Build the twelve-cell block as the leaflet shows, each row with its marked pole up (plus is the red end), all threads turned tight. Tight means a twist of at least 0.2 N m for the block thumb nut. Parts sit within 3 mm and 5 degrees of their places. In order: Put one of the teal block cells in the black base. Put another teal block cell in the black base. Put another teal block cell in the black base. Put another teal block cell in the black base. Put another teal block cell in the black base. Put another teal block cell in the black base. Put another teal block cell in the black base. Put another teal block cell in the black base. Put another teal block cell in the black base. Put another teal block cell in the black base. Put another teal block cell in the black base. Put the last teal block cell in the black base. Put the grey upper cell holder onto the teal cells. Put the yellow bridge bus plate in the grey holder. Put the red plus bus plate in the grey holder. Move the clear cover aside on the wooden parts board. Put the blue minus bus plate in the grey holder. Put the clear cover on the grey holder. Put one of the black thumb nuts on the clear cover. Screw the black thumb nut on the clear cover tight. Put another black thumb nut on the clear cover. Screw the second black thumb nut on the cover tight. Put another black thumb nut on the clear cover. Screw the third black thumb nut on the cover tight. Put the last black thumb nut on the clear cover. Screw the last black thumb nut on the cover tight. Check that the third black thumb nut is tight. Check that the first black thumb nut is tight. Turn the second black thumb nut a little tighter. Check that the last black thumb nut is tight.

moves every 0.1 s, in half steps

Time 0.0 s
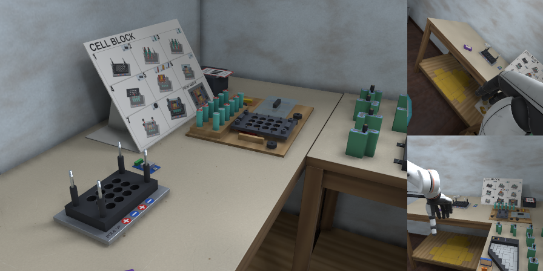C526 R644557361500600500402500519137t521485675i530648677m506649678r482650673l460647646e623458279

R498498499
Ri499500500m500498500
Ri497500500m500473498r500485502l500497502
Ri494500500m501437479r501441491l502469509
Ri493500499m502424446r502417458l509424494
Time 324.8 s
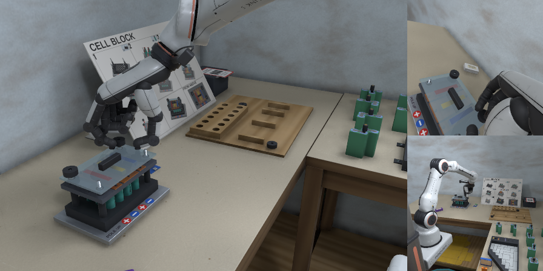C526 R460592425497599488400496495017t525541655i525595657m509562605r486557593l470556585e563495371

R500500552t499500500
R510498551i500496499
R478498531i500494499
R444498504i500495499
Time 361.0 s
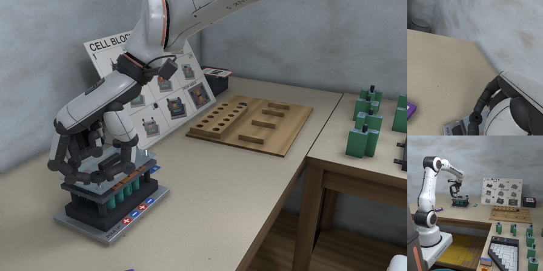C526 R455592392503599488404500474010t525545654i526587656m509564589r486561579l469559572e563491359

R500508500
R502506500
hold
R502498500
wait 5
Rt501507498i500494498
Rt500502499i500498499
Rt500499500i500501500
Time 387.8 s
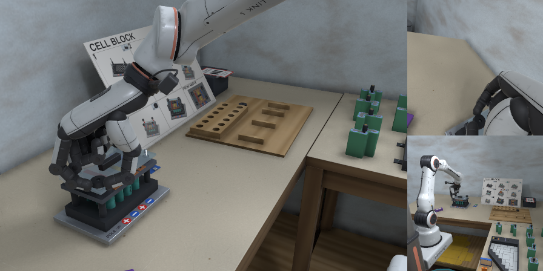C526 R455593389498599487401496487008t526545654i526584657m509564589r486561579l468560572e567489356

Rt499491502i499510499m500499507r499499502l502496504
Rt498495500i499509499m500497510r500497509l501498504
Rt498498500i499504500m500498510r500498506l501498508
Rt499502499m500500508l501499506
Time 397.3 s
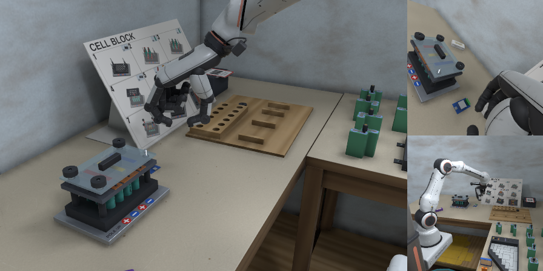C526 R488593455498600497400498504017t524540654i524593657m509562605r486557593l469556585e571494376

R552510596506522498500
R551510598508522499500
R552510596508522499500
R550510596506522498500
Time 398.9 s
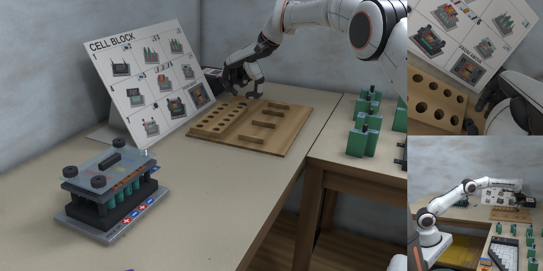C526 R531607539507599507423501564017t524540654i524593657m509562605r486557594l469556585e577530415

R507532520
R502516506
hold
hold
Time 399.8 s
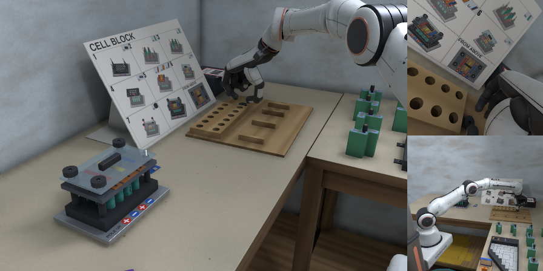C526 R531610540507599509424500565017t524540654i524593657m509562605r486557594l469556585e577533417

hold
hold
R500500498
R502506496500502500500
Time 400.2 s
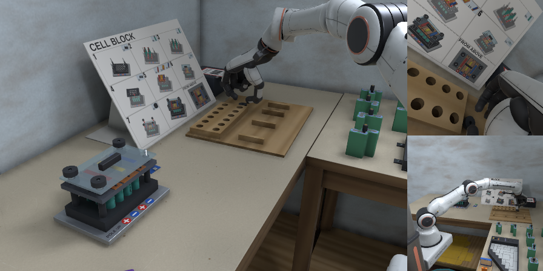C526 R531611540507599509424500565017t524540654i524593657m509562605r486557594l469556585e577532417

R504514496
R504518496
R504518496
R502510496
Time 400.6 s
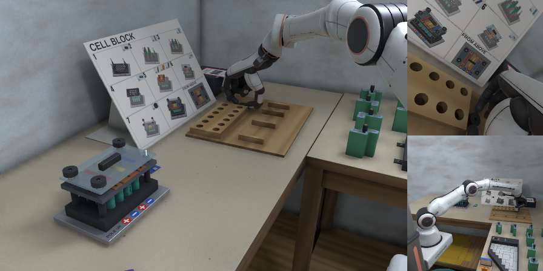C526 R532615540508599509424500565017t524540654i524593657m509562605r486557594l469556585e578532417

R502500498
hold
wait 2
R500500498
R500504498
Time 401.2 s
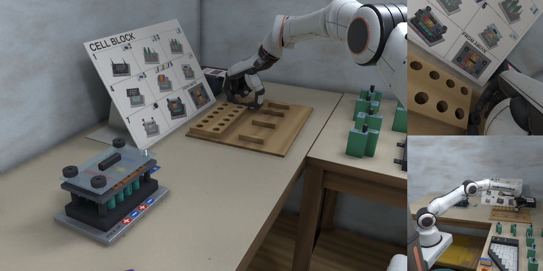C526 R532615540508599509424500565017t524540654i524593657m509562605r486557594l469556585e578532417

R500506498
R500498498
R500496496
hold
hold
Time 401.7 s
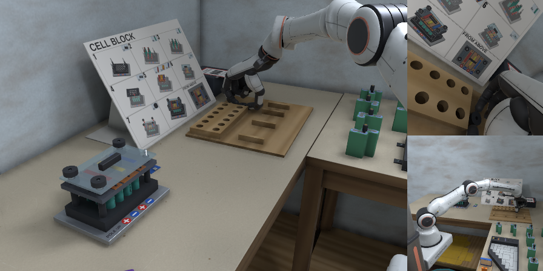C526 R532616540508599509424500565017t524540654i524593657m509562605r486557594l469556585e578532417

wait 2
Ri500499500
Rt501505500i501495500
hold
Ri500495500
Rt500498500i500499500
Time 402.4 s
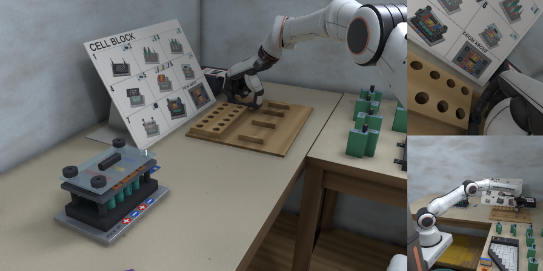C526 R532616540508599509424500565011t525544655i525589657m509562605r486557594l469556585e578532417

Rt500501499i501496498m500500499r500500499l501500499
Rt500505497i501493496m500500495r500500496l501500496
Rt500509497i501492496
Rt501508497m500500495r500500496l501501496
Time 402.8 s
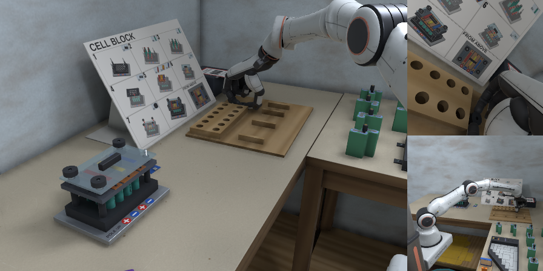C526 R532616540508599509424500565009t524544653i525587655m509562600r486557590l470556581e578532417

Rt501507498i501493498m500500496r500500496l501501496
Rt501504499i501496499m500500496r500500496
Rt500503500i500497500m500500496r500501496l500501497
Rm500500496r499501496l500501497
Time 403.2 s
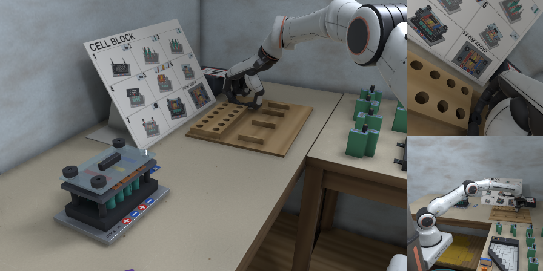C526 R532616540508599509424500565010t525544654i525588657m509562595r486558585l470558576e578532417

Rm500500496r499501496l500501497
R500486498i501496498m500501496r499501497l500501497
R500470496
R493456483502502498500t500505499i501495498m500502498r500502498l500501498
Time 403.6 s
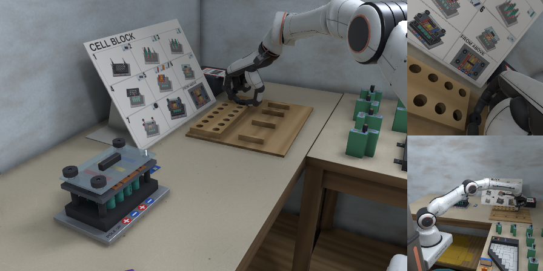C526 R532613540507599509424500565010t525544654i525588656m509563590r486558581l469559573e578531416

R483452461500506498500
R468456436500508500500i501494498r500502499
R458464415500510500500t501506498i501493498
R452472405500512500500t501507497i501492497r499501499
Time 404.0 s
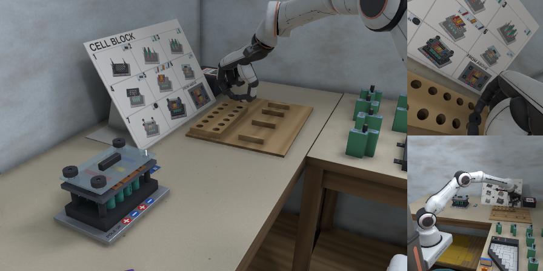C526 R525604525508599509429499571010t524544655i525587657m509564589r486560580l469560572e576516405

R451474402500514500500t501508497
R453476403498514498500t501509496i502491496
R451478402498512498500t501510496i502490495
R451478402498512498500
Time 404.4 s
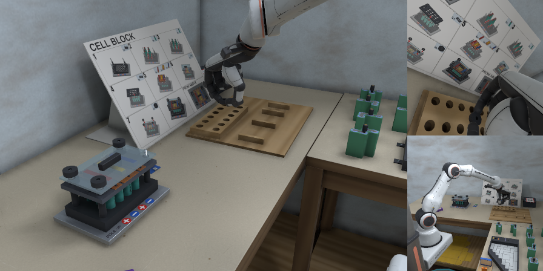C526 R515600506509599509436499577010t525545654i525587657m509564589r485561579l469560572e573501388

R451476402498512500500
R453476403498512500500
R453478403498512498500
R450478404498514498500
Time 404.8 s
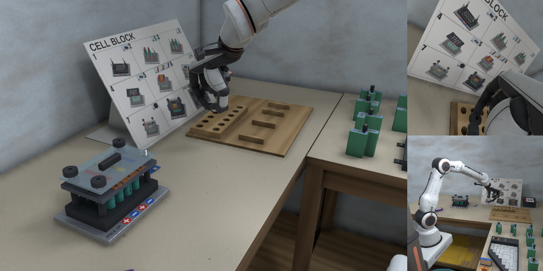C526 R503594482510599508445499583010t525545654i525587657m509564589r485561579l469560572e572493373

R450478404496514500500
R451478402496512500500
R452478405498512498500
R453478403498514498500
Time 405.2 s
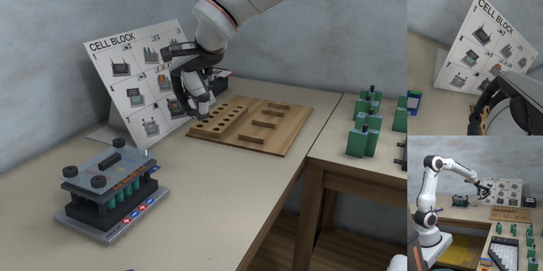C526 R493590461510599507453499588010t525545654i525587657m509564589r485561579l469560572e573488362

R452476405498514500500
R450478404498512500500
R450478404498512498500
R451480402496514498500
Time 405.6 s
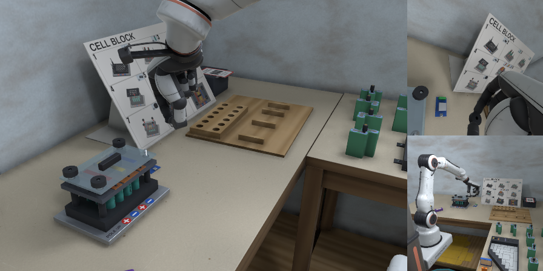C526 R483586443511599506461499592010t525545654i525587657m509564589r485561579l469560572e573487353

R451480402496514500500
R456492411498512500500
R461506423498510498500
R471520448496508498500
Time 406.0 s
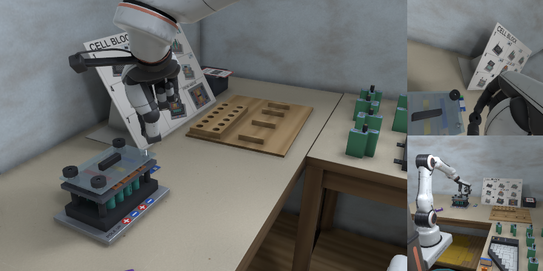C526 R473585422511599505471499596010t525545654i525587657m509564589r485561579l469560572e570487349

R486530475
R496526494
Rt500508498i501492497m500500499
Rt500505499i501495498r500501499
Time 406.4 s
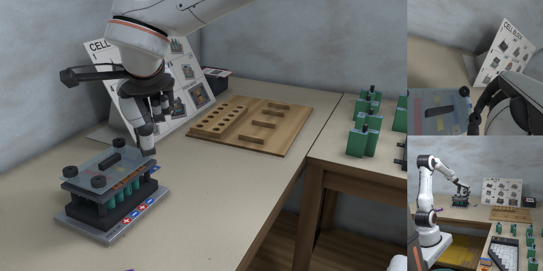C526 R471589420512599503472500596010t524545654i525587657m509564589r485561579l469560572e567488350

Rt500504499
Ri501495498r500501500
hold
R504498500m500500501
R504498502
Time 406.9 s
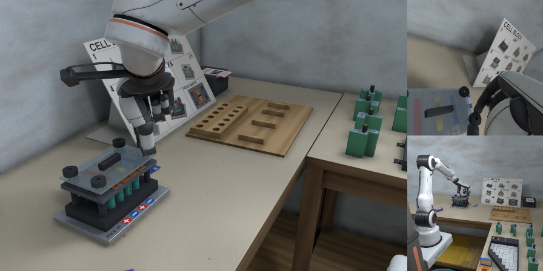C526 R472589420512599503472500596010t524544655i525587657m509564589r486561580l469560572e567488350

R504498502
hold
hold
R502500500
R504504500
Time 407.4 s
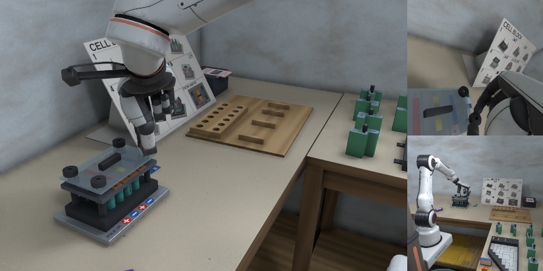C526 R472589420512599503472500596011t524544655i525587657m509564589r486561580l469560572e568488350

R506508502
R504510502
R502510500
R502510498
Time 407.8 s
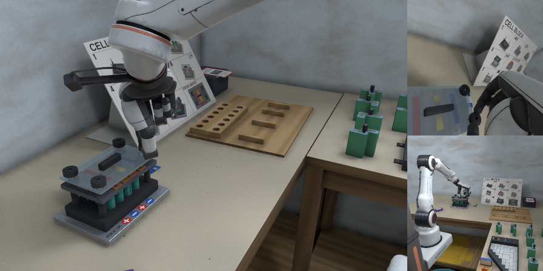C526 R472591421512599503472501596011t524544655i525587657m509564589r486561580l469560572e567488350

hold
Rt501505498
Rt501506498i501494498
hold
hold
R502498500
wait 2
Rt500504499i500497499
Rt500501500i500499500
Rt500499500i500501500
Rt500498500i500502500
R504500500t500498500i500502500
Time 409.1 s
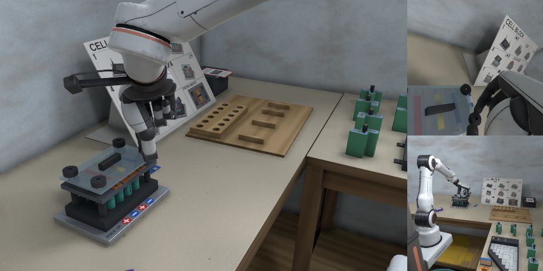C526 R472592421512599503472500596013t525542655i525588657m509564589r486561580l469560572e567488350

Rt500497500i500503500
Rt500497500i500503500
Rt500499500i500503500m500499504r500499502l500499502
Rm500498509r500500505l501496504
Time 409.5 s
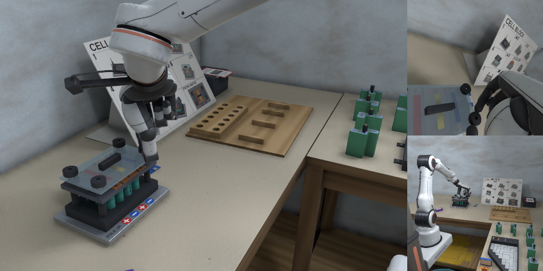C526 R472592421512599503472500596017t525539655i525592657m509564591r486561580l469559573e567488350

Rm500498511r500498505l500498506
R502498500500500504500m500500509r500495506l502497506
R502498500499500510500m499500506r500496506l501499507
R504498502499500518500m499500504r500498505l501499506
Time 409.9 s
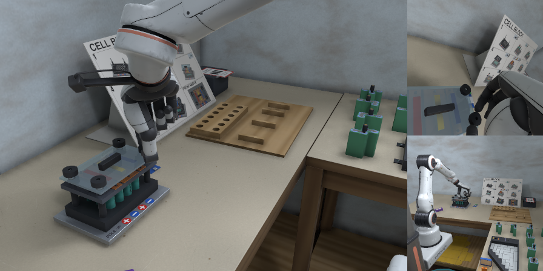C526 R472592421509600503472500596017t525540655i525593657m509562603r486556588l470555580e568487350

R506498502496500526500
R508500501496500528500m500500501r500500503
R506498500496500524500
R504498502499500516500r500501502
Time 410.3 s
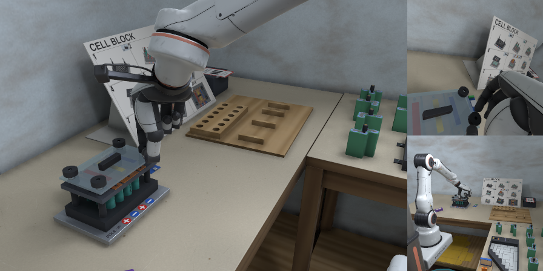C526 R472592421489599500472497596017t525540655i525593657m509562605r486556593l470555584e575485348

R500498506500500506500
R487498509r500501501
R465500516i499500499
R466498498t500503499
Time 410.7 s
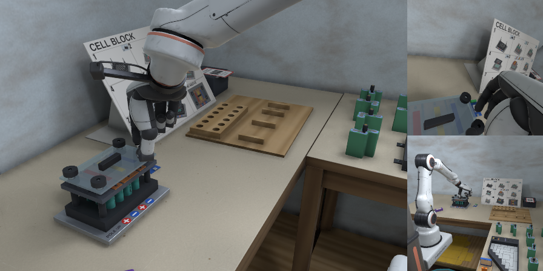C526 R468592422488599500472497596021t524535656i525593657m509562605r486557594l470555584e573486349

R495500458t500506498
R524498447
R537496486
R541500517t500500501
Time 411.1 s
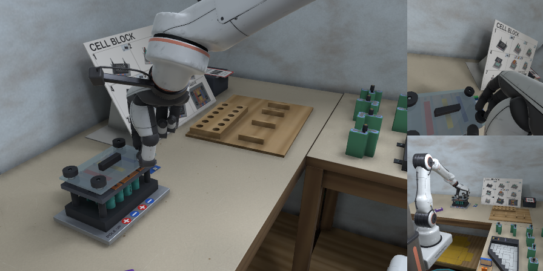C526 R470592417488599501472496596017t524541654i524597657m509562605r486557594l470555584e577485347

R553502510i500496499
R545500511i500495499
R515500545t500499500i501493499
R484500553i500497499
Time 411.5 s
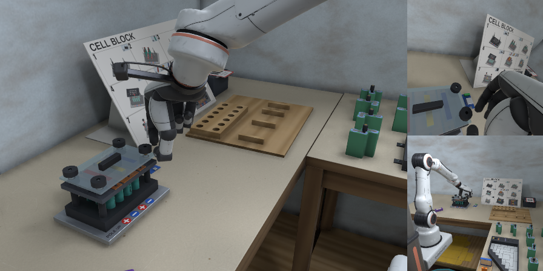C526 R477592422487599500472496596016t524541655i524593657m509562605r486557594l470555584e580484346

R469500512i500500499m500500501
R459498481i500501500
R449496490t503501500
R457498489t505504499
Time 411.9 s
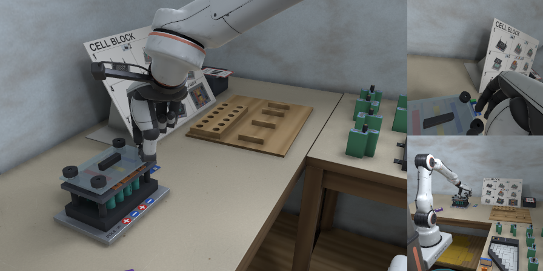C526 R467592422488599500472497596021t523535656i524593657m509562606r486557594l470555584e574486349

R491500459t504508498
R522498449
R537496486t499500500
R543498515
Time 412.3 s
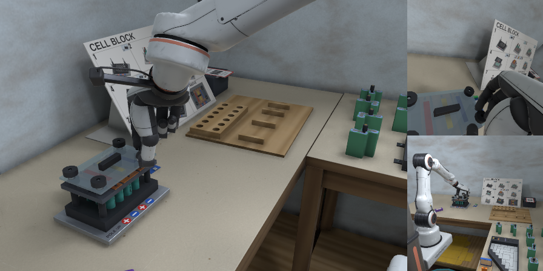C526 R471592417488599501472496596017t525541654i524597658m509562606r486557594l470555584e577485347

R554502508
R543500511i500495498
R513500545i501494498
R484500553i500497499
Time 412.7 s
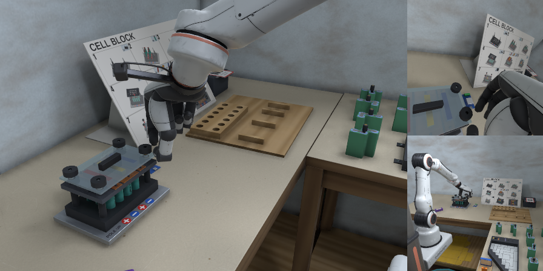C526 R476592424488599500472497596016t524540654i525592656m509562606r486557594l470555584e580484346

R469500512i500499500
R459498481i500501500
R449496490
R457498489t505504500
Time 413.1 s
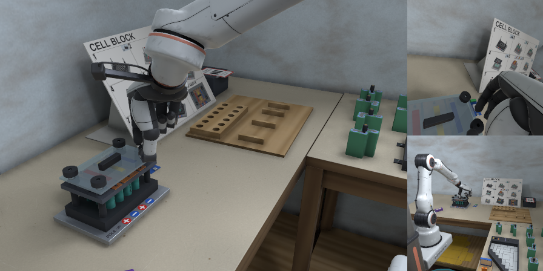C526 R467592422488599500472497596022t523535656i525593656m509562606r486557594l470555584e573486349

R491500459t504508499
R522498449
R537496486t500501500
R543498515t499499500
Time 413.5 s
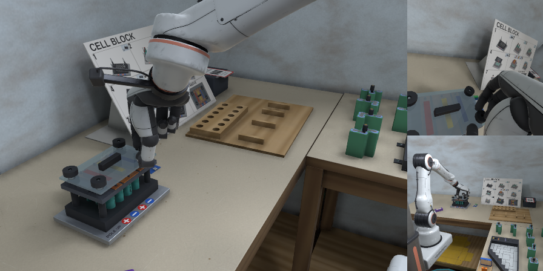C526 R470592416487599501472496596016t525542655i525596657m509562606r486557594l470555584e576485347

R553502510i500496499
R543500511
R515498545i500494499
R484498553
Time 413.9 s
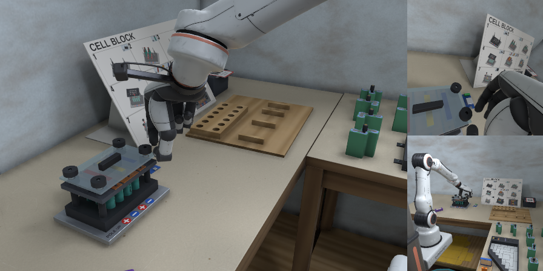C526 R476592424488599500472497596015t524541655i524592657m509562606r486557594l470555584e580484346

R469500512i499500500
R459498481i500501500
R447498488
R455498489t505504500
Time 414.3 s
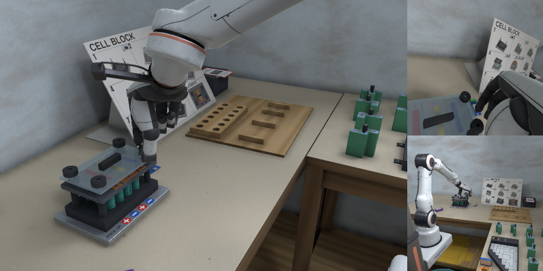C526 R467593422488599500472497596021t523535656i524593657m509562606r486557594l470555584e573486349

R491500459t504507499
R524498449t502505499
R537496484t500501500
R541498515t499499500
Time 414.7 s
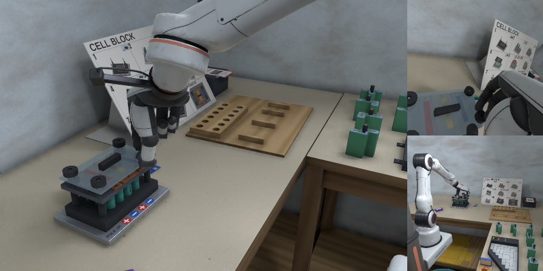C526 R470592416487599501472496596016t525542655i524596658m509562606r486557594l470555584e576485347

R553502510
R543500511i500495498
R515498545i500494498
R484498553i500497499
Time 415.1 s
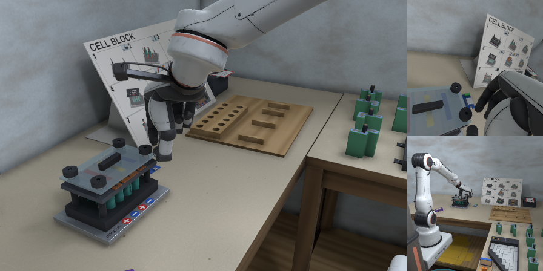C526 R476592424488599500472497596016t524540655i524593656m509561605r486557594l470555584e580484347

R469500510i500499500
R472498474i500501500
R484496473
R495498486t503502499
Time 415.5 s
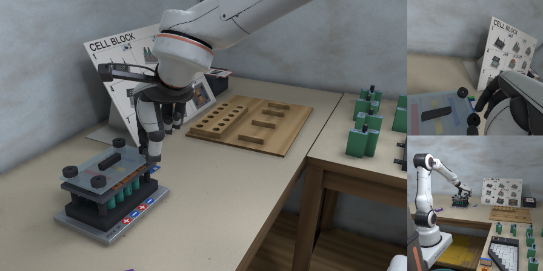C526 R472592421488599500472497596017t524539655i524593656m509562606r486557594l470555584e576485348

hold
Rt500501500
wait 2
R502500504
R495500510
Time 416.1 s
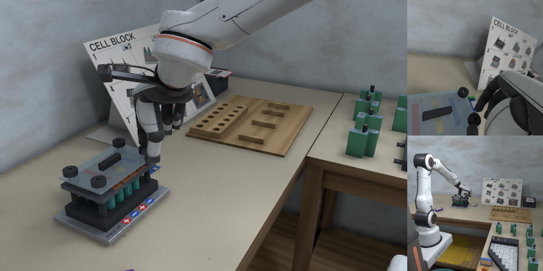C526 R471593421488599500472497596016t524540655i524593656m509562606r486557594l470555584e576485348

R475498514
R459498509
R480500475
R512500445t501506498
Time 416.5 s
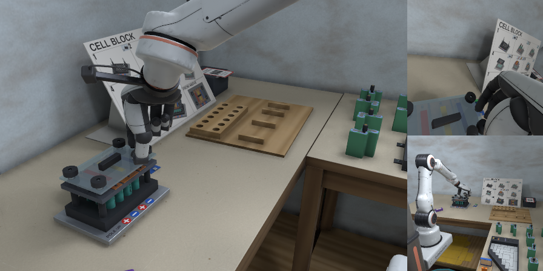C526 R467593418488599500472497596016t524540655i524593656m509562606r486557594l470555584e572486349

R534496468t500501499
R539496511
R551502518i500497499
R554500504t500499501i500495499
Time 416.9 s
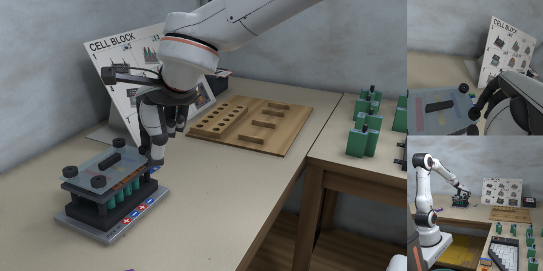C526 R475593418488599500472497596017t524541654i524597657m509562606r486557594l470555584e579484346

R528498528i500494499
R494498560
R474502534i500499500
R463500487i500501500
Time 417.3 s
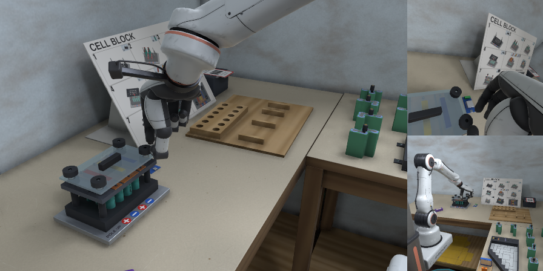C526 R474593425488599499472498596016t523540655i524592657m509561605r486557594l470555584e577485348

R451496481
R446496494t504503500
R476498474t504506499
R514500445t503507498
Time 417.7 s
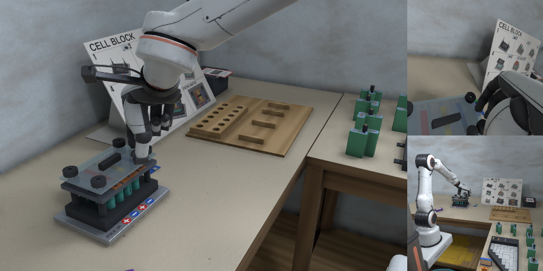C526 R467593419488599500472497596016t525541655i524593657m509562606r486557594l470555584e572486349

R534496468t501502499
R539496511t499499500
R549500517
R552500504i500495498
